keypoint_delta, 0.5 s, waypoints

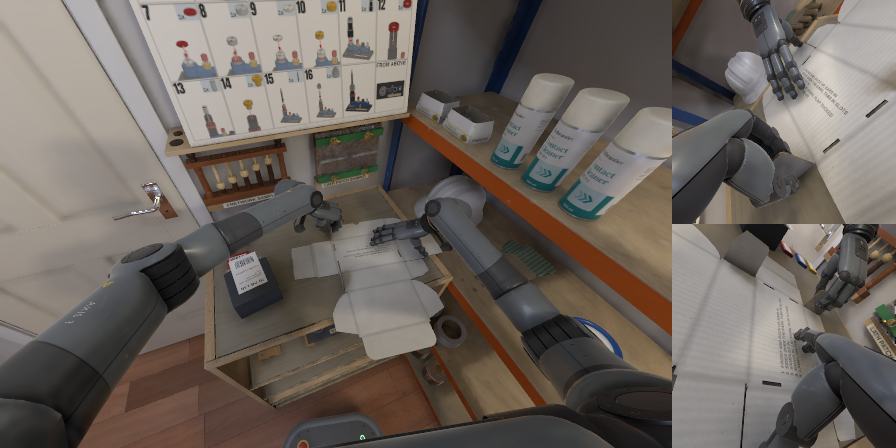R 215 641 487, 3 100 6, -96 1 28, 96, tips 18 -31 113, 33 140 100, 6 141 112, -21 141 101. L -23 603 546, -5 98 20, -97 0 -25, 13, tips 17 -31 123, 25 -61 124, 6 -61 124, -13 -40 67. Base. Head -7 47. Camera 654, 0 73 68, 100 0 0

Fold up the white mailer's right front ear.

R502512500500499495501501496t502500501i500500500m500493505r500500500 L505503481503491533478491527t500493500i500509500m500508500r500501499
